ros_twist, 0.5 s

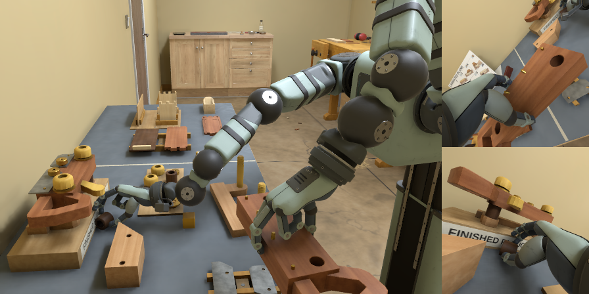R 749 -41 886, 72 8 -68, 58 -60 54, 33, tips 13 20 104, 21 72 106, 6 60 105, -8 35 50. L 472 316 1026, 1 1 -100, -100 -5 -1, 66, tips 13 -2 104, 20 -80 105, 5 -80 105, -9 -36 47. Base. Camera 675 746 1357, -22 -90 -37, -97 24 0

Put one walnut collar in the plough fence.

right_twist: {linear: {x: -0.029, y: 0.002, z: 0.003}, angular: {x: 0.18, y: 0.28, z: -0.01}}
right_gripper: {position: 0.011}
right_thumb: {thumb_x: -0.001, thumb_y: 0.006, thumb_z: 0.000}
right_index: {index_x: -0.001, index_y: -0.003, index_z: -0.001}
right_middle: {middle_x: -0.001, middle_y: -0.005, middle_z: -0.001}
right_ring: {ring_x: 0.000, ring_y: 0.000, ring_z: 0.000}
left_twist: {linear: {x: -0.001, y: 0.000, z: 0.000}, angular: {x: 0.00, y: 0.00, z: 0.00}}
left_gripper: {position: 0.051}
left_thumb: {thumb_x: 0.000, thumb_y: 0.002, thumb_z: 0.001}
left_index: {index_x: 0.000, index_y: 0.000, index_z: 0.000}
left_middle: {middle_x: 0.000, middle_y: -0.002, middle_z: 0.000}
left_ring: {ring_x: 0.000, ring_y: 0.000, ring_z: 0.000}
cmd_vel: {linear: {x: 0.000, y: 0.000}, angular: {z: 0.000}}
